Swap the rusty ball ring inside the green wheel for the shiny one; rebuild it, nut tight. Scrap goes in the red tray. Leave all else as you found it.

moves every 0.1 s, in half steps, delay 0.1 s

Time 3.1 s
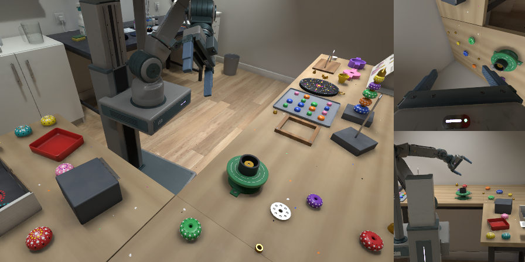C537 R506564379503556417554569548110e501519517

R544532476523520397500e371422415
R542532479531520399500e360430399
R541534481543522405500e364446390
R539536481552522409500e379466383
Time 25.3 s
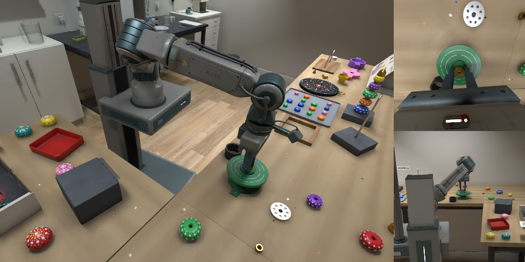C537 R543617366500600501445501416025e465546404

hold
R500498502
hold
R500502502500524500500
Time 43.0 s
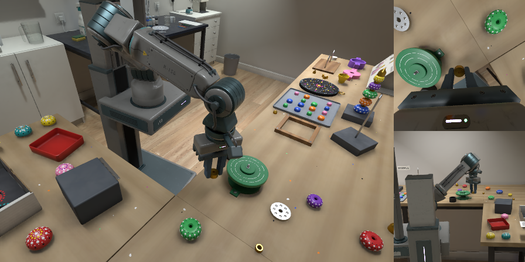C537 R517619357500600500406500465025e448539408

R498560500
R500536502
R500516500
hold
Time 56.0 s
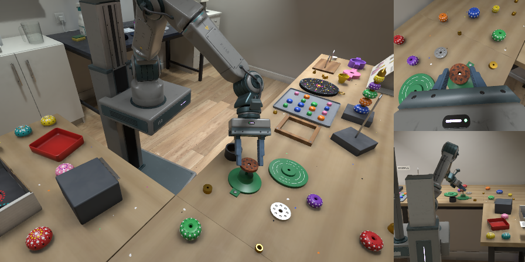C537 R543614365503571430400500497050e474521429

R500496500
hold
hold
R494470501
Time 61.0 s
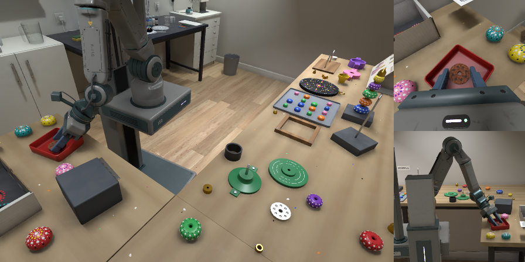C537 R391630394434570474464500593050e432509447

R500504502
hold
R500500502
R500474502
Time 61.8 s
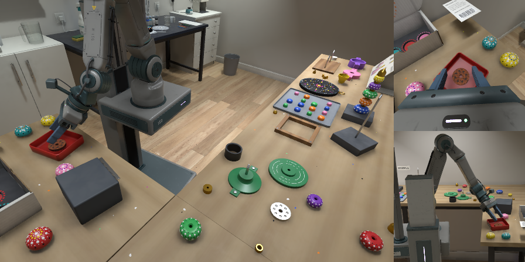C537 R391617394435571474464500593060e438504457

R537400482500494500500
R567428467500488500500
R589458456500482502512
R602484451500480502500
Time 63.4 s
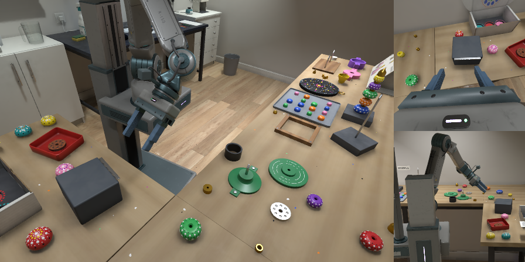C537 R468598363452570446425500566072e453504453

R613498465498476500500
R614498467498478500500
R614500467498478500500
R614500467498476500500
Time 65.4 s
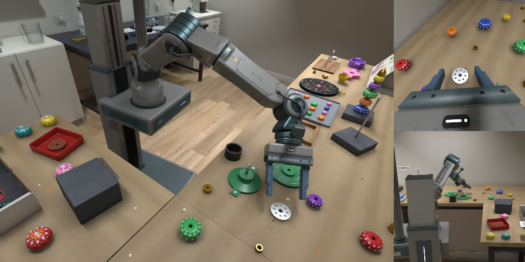C537 R562619341491567426401500512072e493544416

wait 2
R500500500
R500512498
R500532492
R501548487
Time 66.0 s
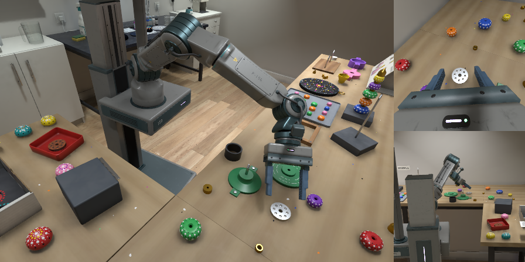C537 R562619340491567426401500512072e493544416

R501552487
R500546492
R499534496e503522487
R500520498
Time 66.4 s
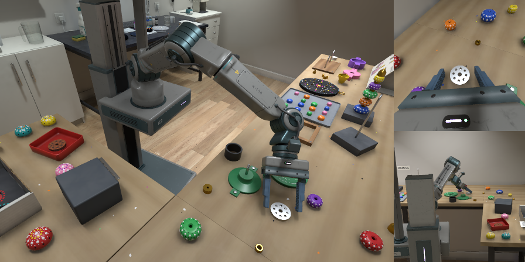C537 R562629338491567426401500512072e495550414

hold
hold
R502500502500500500460
R500500500500500500460
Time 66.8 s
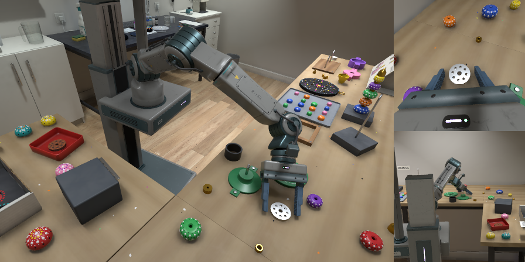C537 R562632338491567426401500512072e495551413

R500500500500500500460
hold
hold
R500500500500500500460
R500500500500500500490
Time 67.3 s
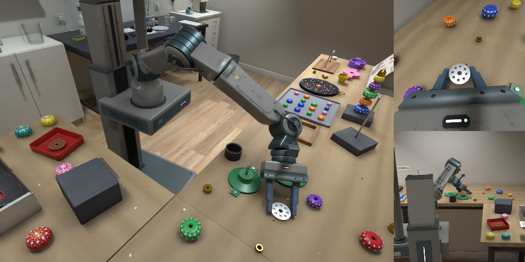C537 R562632338491567426401500512050e496551413

R500500500500500500490
R500500500500500500490
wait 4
R500476500
R498448502
R495418507
R487408517500498500500
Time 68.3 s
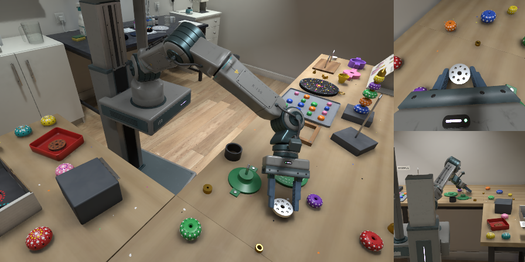C537 R562625338491567426401500512050e495549414

R477416534500496500500e458434525
R462432553500492500500e445426530
R451458568500488500500e441424537
R445478577500486502500e442426545
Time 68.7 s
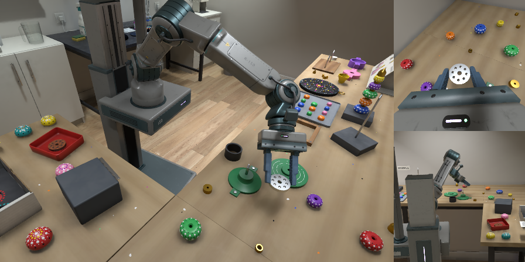C537 R557609346495567426400500507050e487536419

R444494580500488502500e447434548
R447504577500488500500e455444547
R459520558502492500500
R475532534502496500500
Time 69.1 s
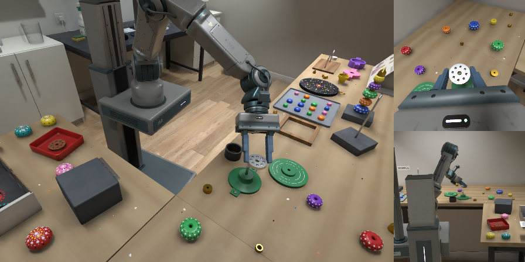C537 R546608362502566425400500498050e476522428

R490528512
hold
hold
hold
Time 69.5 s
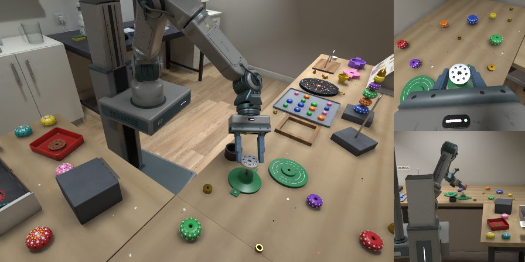C537 R543612365502567426400500497050e474520430

R502508500
R500514500
R500520500
R500518500
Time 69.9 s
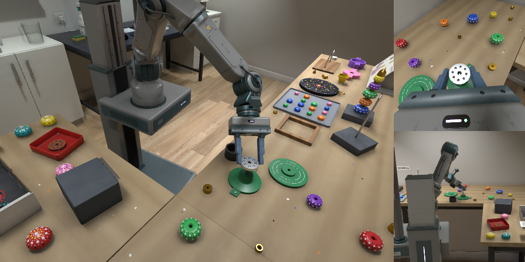C537 R543614364502567426400500497050e475521429

R500518500
R500518500500504500500
R498516498500528500500
R496516499500556500500
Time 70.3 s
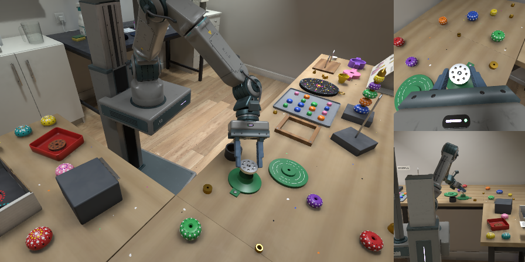C537 R543617364500567425400500500050e476523427

R496518499502572500500e570556473
R496520501502574500500e567564471
R497522503503574497500e566568473
R497522503502564500500e559564479
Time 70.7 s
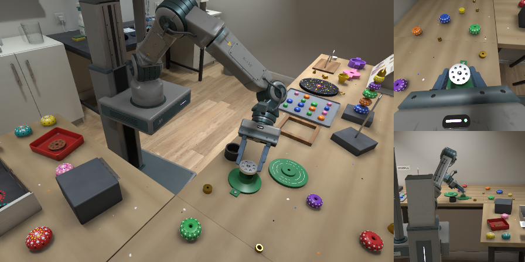C537 R543618365465566434412500547050e489532424

R500524500504516499500
R502524498504462499500
R502520498502432498500
R503520497502426500500e433450510
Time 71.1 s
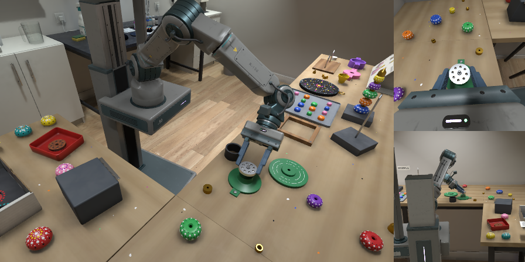C537 R543620365464566434412501548050e493536423

R503522497504426501500e432458507
R503522497505434503500e439470503
R500522498504484501500
R498522498504538501500
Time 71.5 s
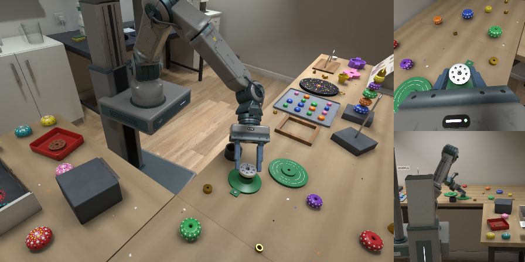C537 R543621364498566424400501503050e480526425

R496524499504568501500
R496524501504572499500
R496524501503574497500e564568474
R497524503502564498500e554566476
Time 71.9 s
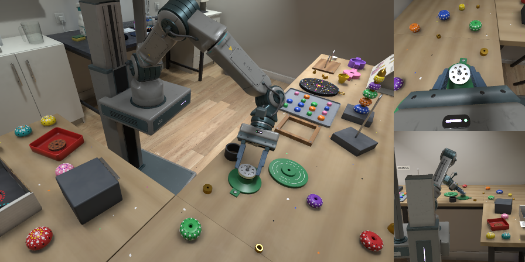C537 R543622365465566434412500547050e490533423

R500524500502516500500
R502524498502462500500
R501520496504432499500
R503522495504426501500e436452506
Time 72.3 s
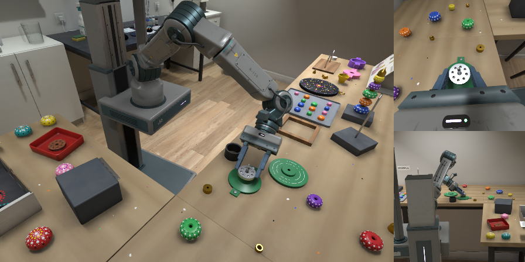C537 R543624365465565433412501548050e494538422

R503524497504426501500e433460502
R503524497504430501500
R502520500504454501500
R500518500504480501500
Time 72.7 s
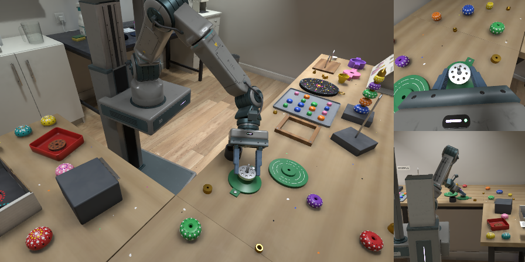C537 R543625364500565424400500501051e482528424

hold
hold
R500508500
R500500500
R500498500
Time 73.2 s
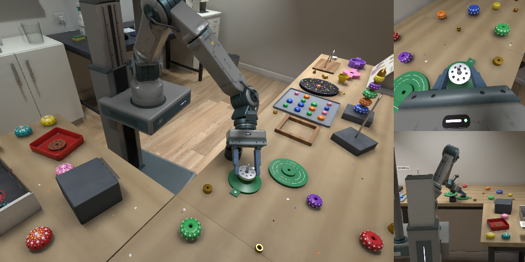C537 R543625364502566425400500497050e479526424

hold
hold
R500498500500500502522
hold
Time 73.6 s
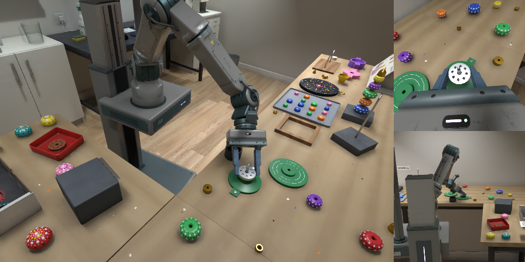C537 R544625364502567426400500497050e479526425

hold
hold
R498486500
R498460500
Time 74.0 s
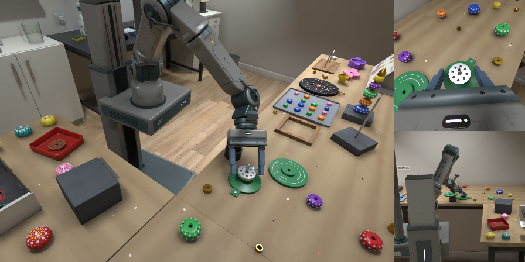C537 R544625364502567426400500497072e479526425

R505432503
R518418506500498500500e480468533
R544430513502492500500e492480522
R573462523502488500500e517502504
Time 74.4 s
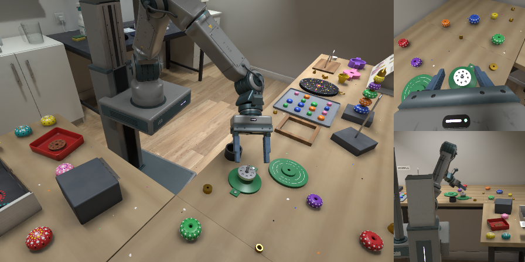C537 R546611365503567426400500496072e476521430

R599488530502484500494e540520494
R608502534502482500500e548528487
R603506531500482500500e552532487
R597518530500482500500e554538486
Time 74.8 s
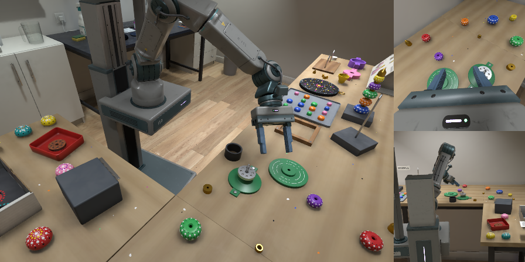C537 R565608371511568428401500485066e482523430

R579534526500486500500
R547548517
R518542506
hold
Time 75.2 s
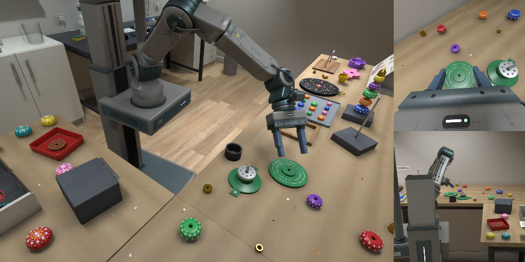C537 R579616376516568429403500477066e492531428

R500504500500498500500
hold
hold
R503520495
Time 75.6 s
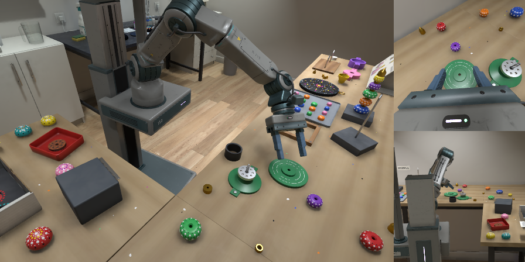C537 R579617376517568429403499477066e493532427

R504540491
R505552487
R504546489e512530479
R503536493e509524484
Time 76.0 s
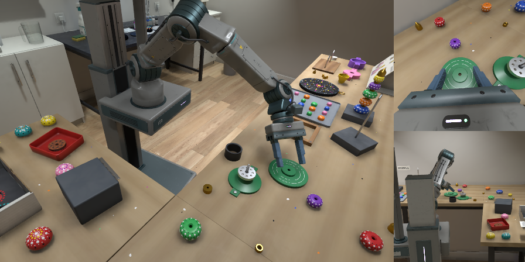C537 R580625374517568429403499477066e496535425

R501526496
R500512500
R498504500
hold
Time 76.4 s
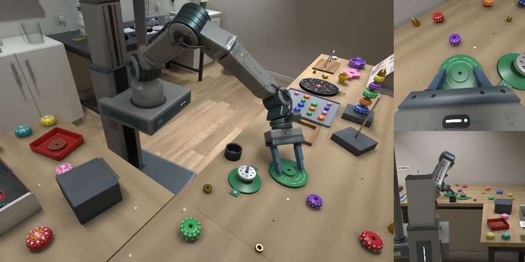C537 R580629374517568429403500477066e497539423

hold
R500502500502500500460
R500502500502500500460
R500502500500500500460
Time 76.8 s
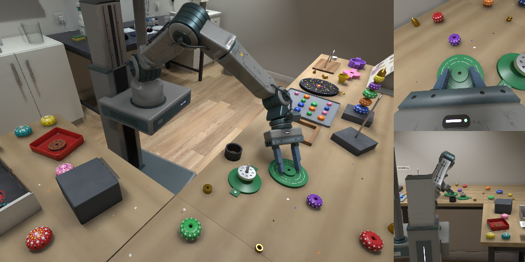C537 R580629374517568429403500477043e497539423

R500502500500500500490
R500502500500500500490
R500502500500500500490
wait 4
R500476500
R498446498
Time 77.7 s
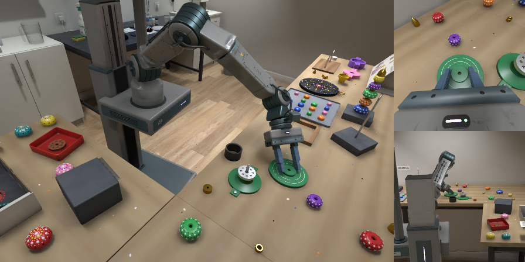C537 R580629374517568429403500477043e497539423

R489414496500500500500
R474404495500502500500e457450519
R451414490500506500500
R427432483500514500500
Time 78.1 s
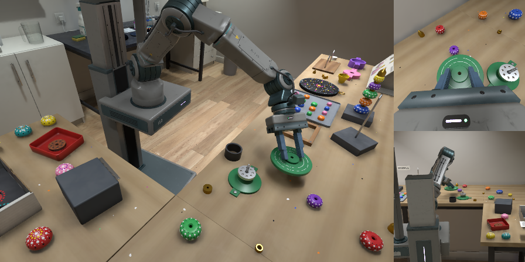C537 R577613373517569429403500477043e492531426

R407460477500518500500
R399480477498518500500
R394496474498518500500e448470513
R399500477500516500500
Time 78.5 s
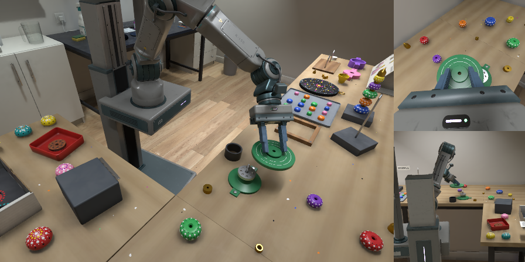C537 R558606368508568427401500489043e481522431

R424516482500512500500
R453526490500508500500
R481524496
R494508499
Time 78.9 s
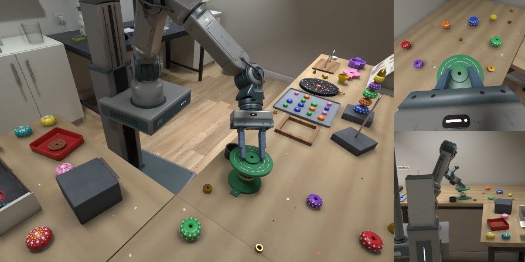C537 R544609365503568427400500497043e474519432

hold
hold
R500506500
R500514500
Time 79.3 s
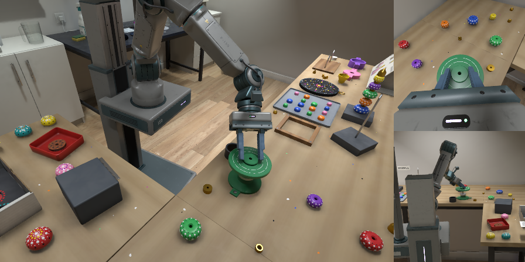C537 R544610365503569427400500497043e474519431

R500520502
R500522502
R500522500
R500522500
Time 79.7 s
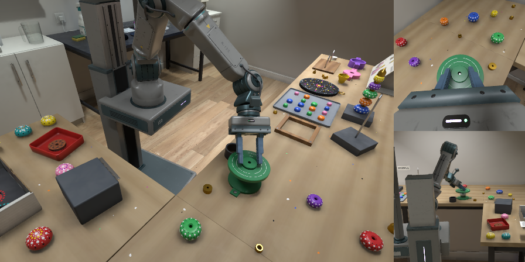C537 R544614365503568427400500497043e475520430

R500522500
R498520500
R498512500
R500504502
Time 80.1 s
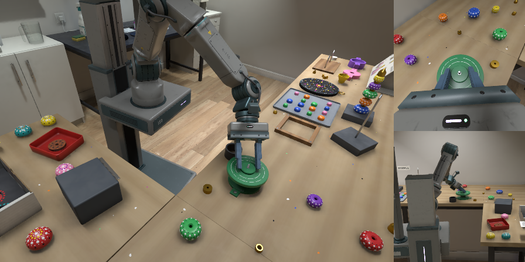C537 R543619364503568427400500497043e477522428

R500502502
hold
R500504500500500500523
hold
hold
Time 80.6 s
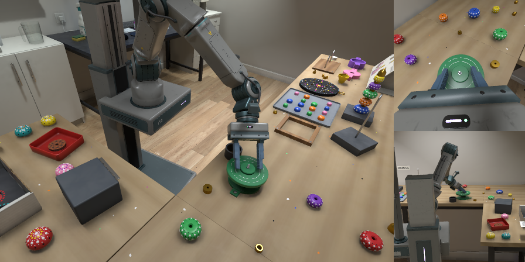C537 R544619365503568427400500497066e477523428

hold
R500498500
R500476500e487492507
R496450499504500501500e477480517
R478446494515496503500e459472519
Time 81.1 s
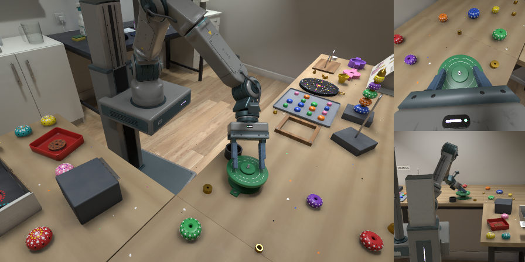C537 R544618365503568427400500497066e476522428

R463458488530492506500e445476510
R447484481542488507500e432494490
R440500478549486508478e428512469
R436508479553486507500
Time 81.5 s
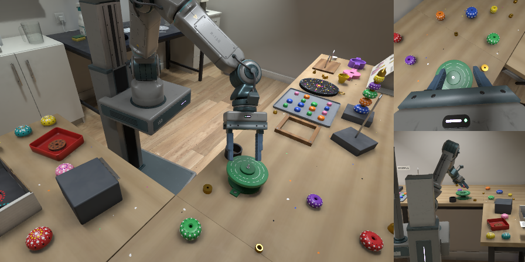C537 R537609362503580441400497492066e466518430

R437508481553484507500
R439510484553484507500
R444516488553484507500
R450530488546486506500
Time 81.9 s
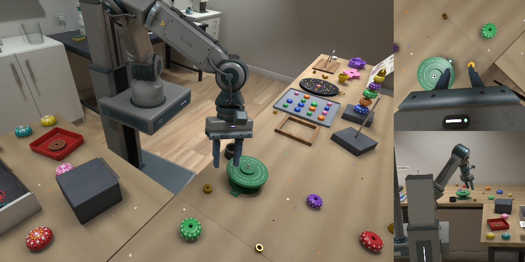C537 R524610358503596474402498480044e453525419

R457546489536488507500
R470556492521494504500
R483556496
R493536497
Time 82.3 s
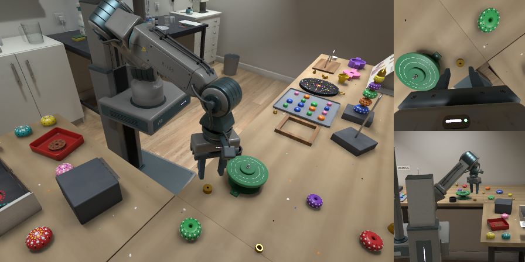C537 R515619356500600500404500472044e449537409

hold
hold
hold
R502524502
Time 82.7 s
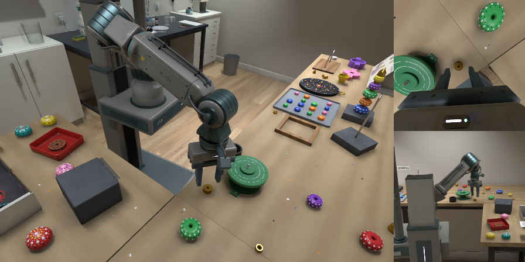C537 R515623356500600500404500472044e448539408

R503546503e501522485
R503550503e501524484
R502534502
R500518502
